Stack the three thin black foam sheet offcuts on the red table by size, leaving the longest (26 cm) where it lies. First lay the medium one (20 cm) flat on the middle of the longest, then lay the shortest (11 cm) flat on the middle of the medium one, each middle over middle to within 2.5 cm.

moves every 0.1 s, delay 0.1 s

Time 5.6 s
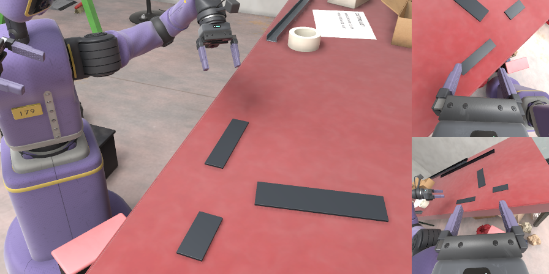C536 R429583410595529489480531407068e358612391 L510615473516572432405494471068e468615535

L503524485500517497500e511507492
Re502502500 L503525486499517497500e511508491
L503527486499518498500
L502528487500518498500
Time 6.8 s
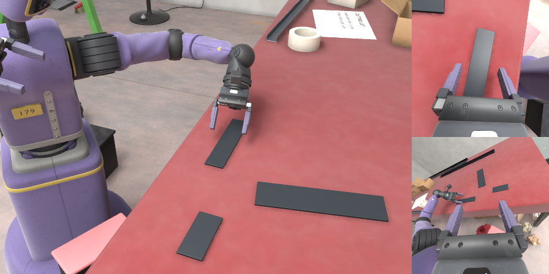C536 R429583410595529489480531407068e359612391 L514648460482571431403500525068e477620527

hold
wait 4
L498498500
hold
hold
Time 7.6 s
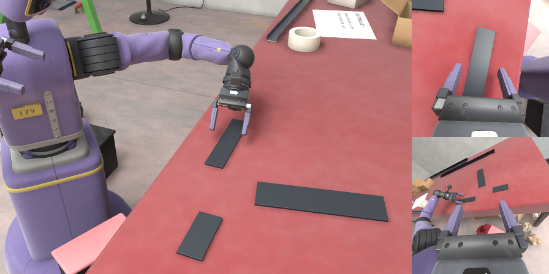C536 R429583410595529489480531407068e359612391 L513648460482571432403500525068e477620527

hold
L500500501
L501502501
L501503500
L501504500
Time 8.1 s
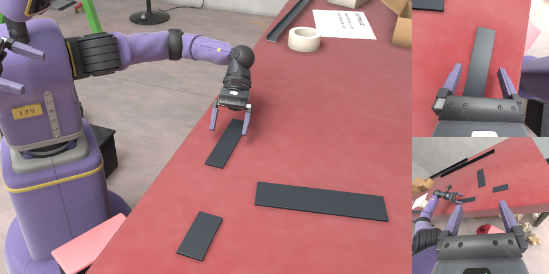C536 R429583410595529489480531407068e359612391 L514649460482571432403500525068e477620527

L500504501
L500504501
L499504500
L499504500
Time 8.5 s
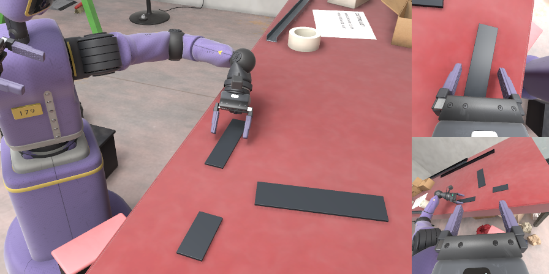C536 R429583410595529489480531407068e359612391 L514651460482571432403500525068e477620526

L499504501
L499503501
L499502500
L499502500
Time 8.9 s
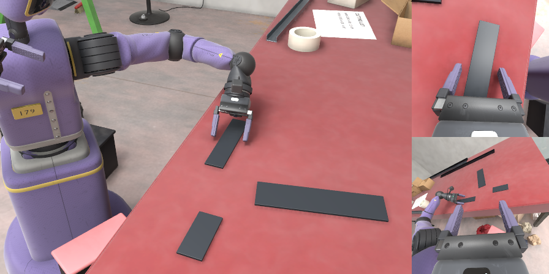C536 R429583410595529489480531407068e359612391 L514653460482571432403500525068e477620526

L499502500
L499502501
L499503501
L499499500
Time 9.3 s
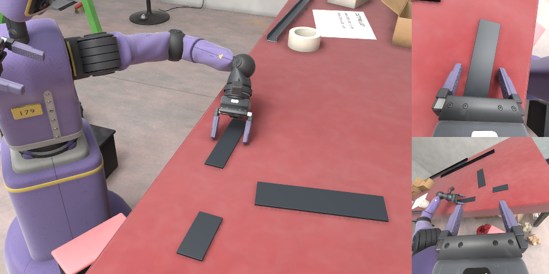C536 R429583410595529489480531407068e359612391 L514654460482570431403500525068e477620526

hold
hold
L499499501
hold
hold
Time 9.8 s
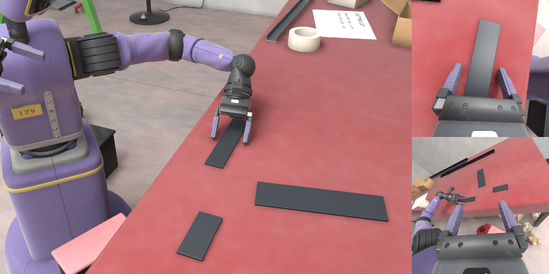C536 R429583410595529489480531407068e359612391 L514654460482571432403500525068e477620526

hold
L498499501500500500460
hold
hold
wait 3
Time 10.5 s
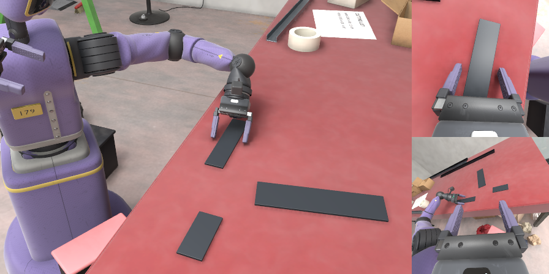C536 R429583410595529489480531407068e359612391 L514654460482571432403500525062e477620526

hold
hold
hold
hold
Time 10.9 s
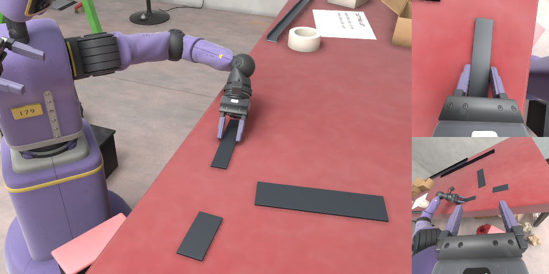C536 R429583410595529489480531407068e359612391 L514654460482571432403500525033e477620526

L499498500
L499496500
L499493501500500500495
L499490501
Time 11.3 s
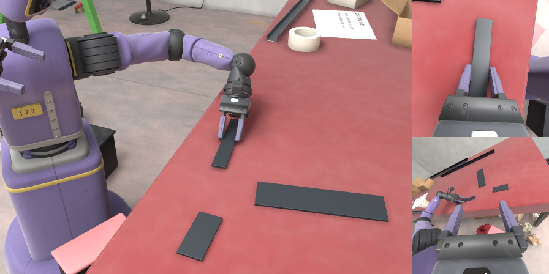C536 R429583410595529489480531407068e359612391 L514652460482571432403500525032e477620527

L499488500
L499488500
L499490500
L499492500
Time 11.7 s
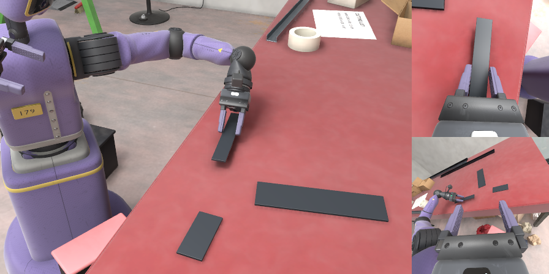C536 R429583410595529489480531407068e359612391 L514648460482571432403500525032e478619526

L499495501
hold
hold
hold
L502498497500497499500
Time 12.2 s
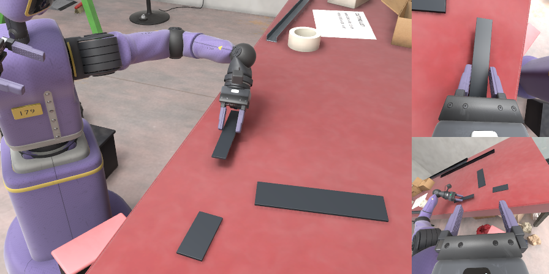C536 R429583410595529489480531407068e359612391 L514647460482571432403500525032e478618526

L505496493500495499500
L508495489500492500500
L511495486500488500500
L513495483500485499500
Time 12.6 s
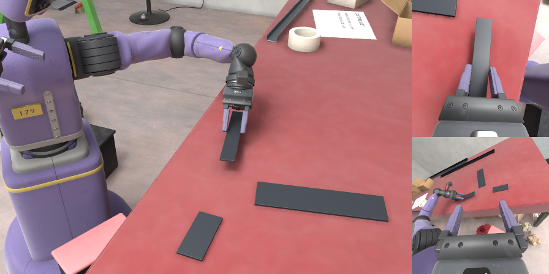C536 R429583410595529489480531407068e359612391 L518645456491571430401500513032e480617525

L515494481499483499500
L516494480499482500500e509495490
L515495481500482500500e510497488
L515496481500482499500
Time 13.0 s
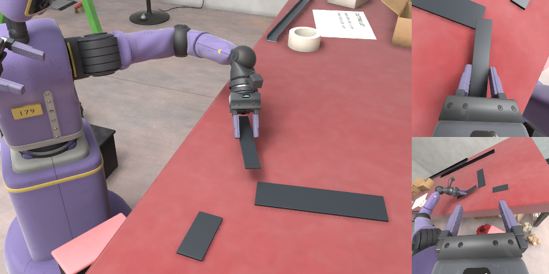C536 R429583410595529489480531407068e359612391 L526644447509571430401499487032e483615521

L515495481499481499500
L515496482499481499500
L515496482500482499500
L514496482500482500500
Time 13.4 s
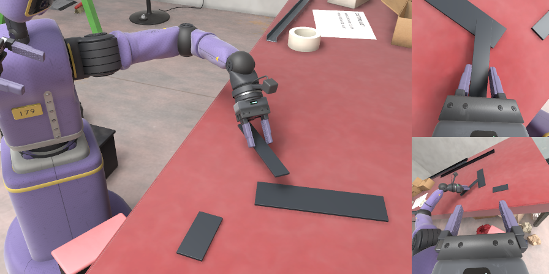C536 R429583410595529489480531407068e359612391 L533643439528571435408500460032e487612516

L514497482500482499500
L515497482500482499500
L515497482499481499500
L515497482499481499500
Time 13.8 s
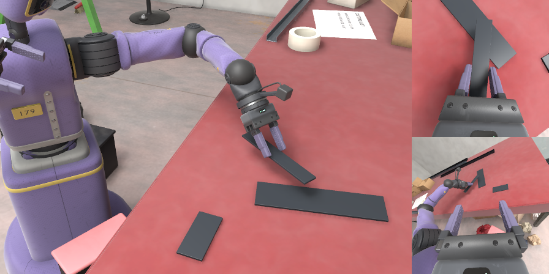C536 R429583410595529489480531407068e359612391 L540642431545571445423500437032e492609507

L514498482500482499500
L514498482500482500500
L515498482500482500500
L515499482500481499500
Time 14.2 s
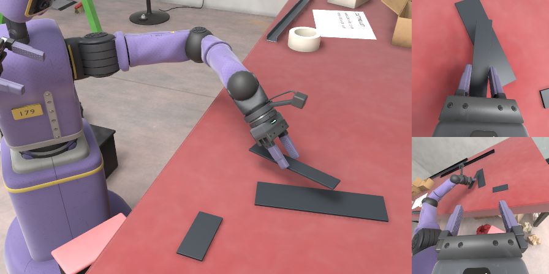C536 R429583410595529489480531407068e359612391 L547642422557571459442499418032e496606493

L515500482500481499500
L515501482500482499500e498495455
L514503482500483499500e494495452
L512505484500484499500e491501451
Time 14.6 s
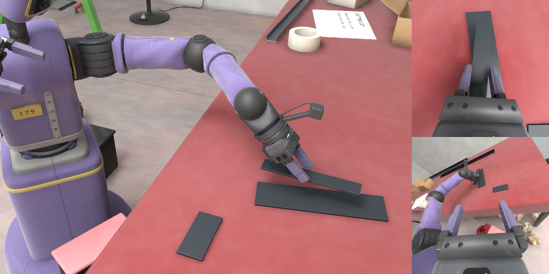C536 R429583410595529489480531407068e359612391 L555643414566571476466500406032e496604475

L510507487500486499500
L506510491500489499500
L502513496500493499500
L500513499
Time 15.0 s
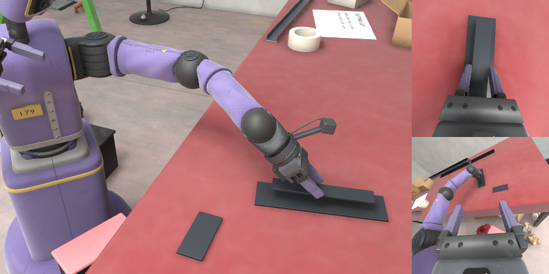C536 R429583410595529489480531407068e359612391 L559648409570571487482500402032e492607461

L499511501500499500500
L497507502
L497503502
hold
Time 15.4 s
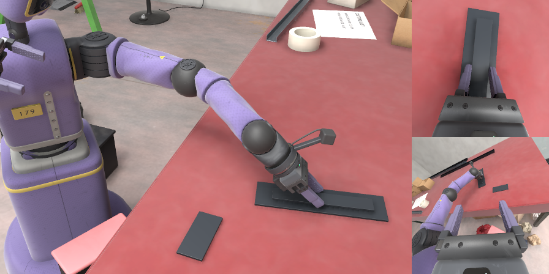C536 R429583410595529489480531407068e359612391 L559652409570571488483500401032e491609459

hold
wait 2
L497498502500500500530
hold
hold
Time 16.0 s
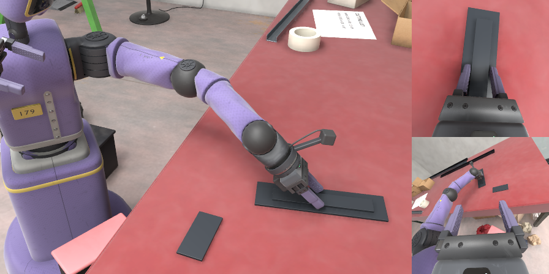C536 R429583410595529489480531407068e359612391 L559652409570571488483500401050e491609458

L497499502
L497498502500500500506
L496491502
L495484501500501499500
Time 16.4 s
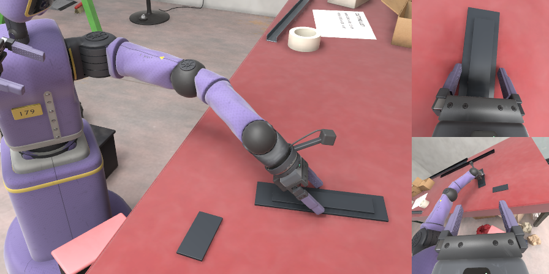C536 R429583410595529489480531407068e359612391 L559651409569571488483500401068e491609459

L492482499500506499500
L489482498500512500500
L483484496500516500500
L479487494500518499500
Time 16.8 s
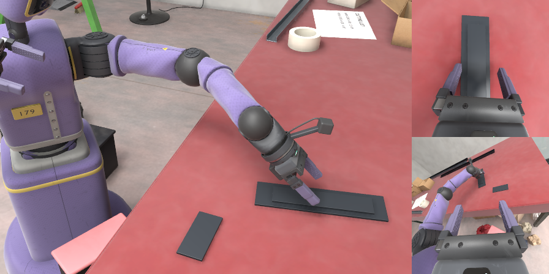C536 R429583410595529489480531407068e359612391 L555644407567570477468500405068e494605467

L477490493500519500500
L476493492499519500500
L476495492499519500500
L477495492500519500500
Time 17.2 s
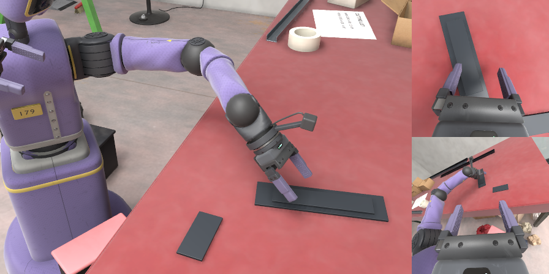C536 R429583410595529489480531407068e359612391 L545641403559570459442500418068e496604476

L477496492500519500500
L477497492499519500500
L477498492499519500500
L477499492500519500500
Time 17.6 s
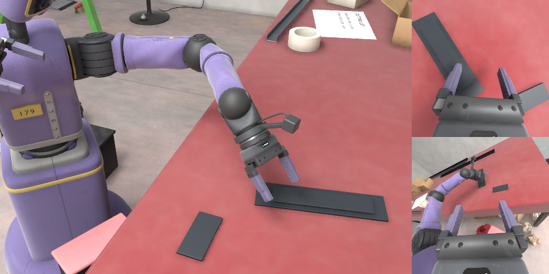C536 R429583410595529489480531407068e359612391 L536640399545569444422500438068e496604480

L477499492500519500500
L477499492500519500500
L477499493500519501500
L477500493499519501500
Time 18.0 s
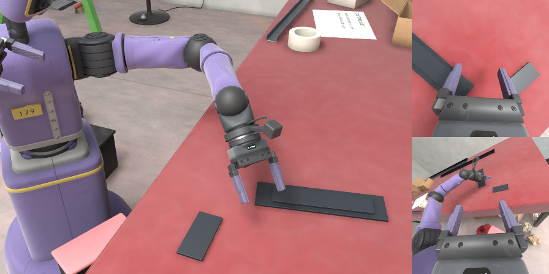C536 R429583410595529489480531407068e359612391 L526640396527569433407500463068e496605481

L477500493499519500500
L477500493500519500500
L476501493500519500500
L476502493499519500500
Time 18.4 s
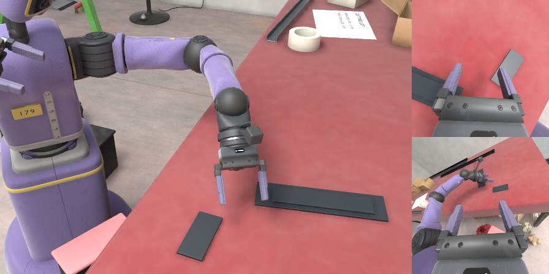C536 R429583410595529489480531407068e359612391 L516640392507569428400500491068e496606480

L476503493499519500500
L476504493500519500500
L476505493500518500500e498502483
L477506494500517501500
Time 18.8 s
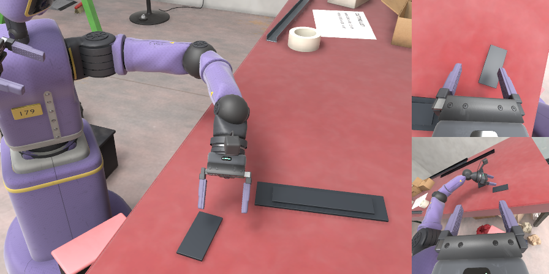C536 R429583410595529489480531407068e359612391 L506643388486569429402500519068e496607476

L480506495499514500500
L484508496499511500500
L488509497500506500500
L492509499
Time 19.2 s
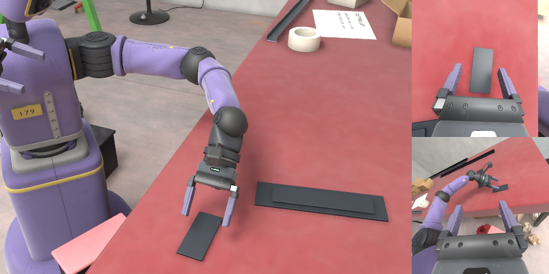C536 R429583410595529489480531407068e359612391 L500646385474568431406500535068e495609472

L496505500
L498501501
hold
hold
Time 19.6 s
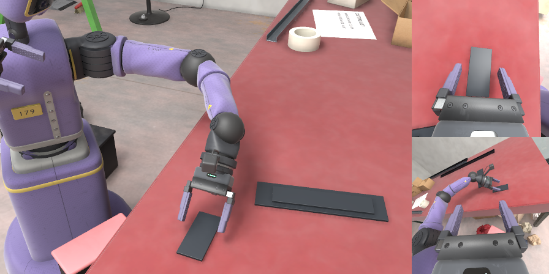C536 R429583410595529489480531407068e359612391 L499648385474568431406500535068e495610472

L499502501
L499505501
L499507501
L499508501
L499507501
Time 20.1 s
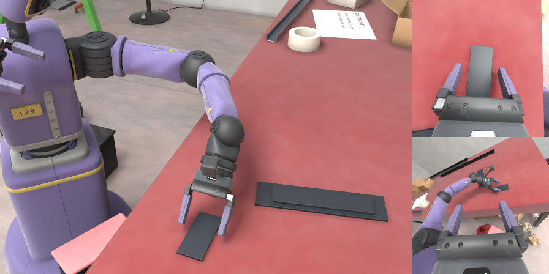C536 R429583410595529489480531407068e359612391 L499651385474568431406500535068e495611472

L498505501
L498503500
hold
L498500501
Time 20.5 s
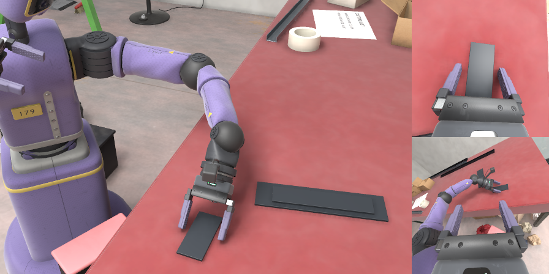C536 R429583410595529489480531407068e359612391 L499654385474568431406500535068e495612471

L498500501500500500465
hold
hold
hold
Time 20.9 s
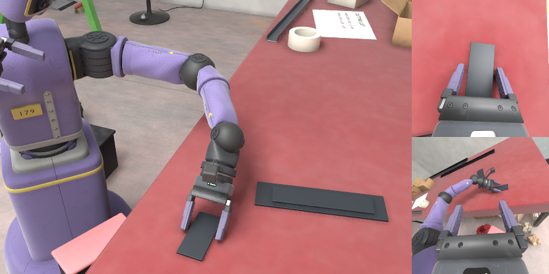C536 R429583410595529489480531407068e359612391 L499654385474568431406500535049e495612471

hold
hold
L499498501
L499495501
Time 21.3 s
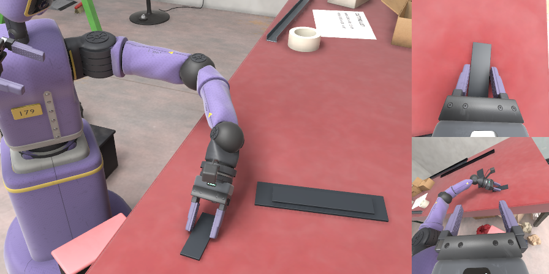C536 R429583410595529489480531407068e359612391 L499654385474568431406500535037e495612472

L499491501500500500495
L498488501
L498487501
L499488501
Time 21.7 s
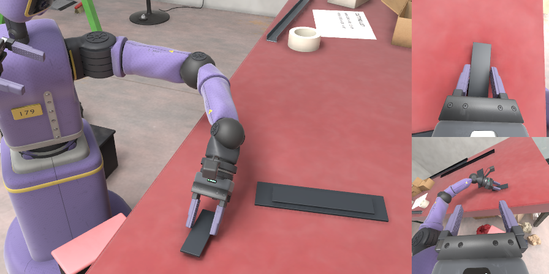C536 R429583410595529489480531407068e359612391 L499650385474568432406500535037e495611472

L499490500
L499494500
L499496501
hold
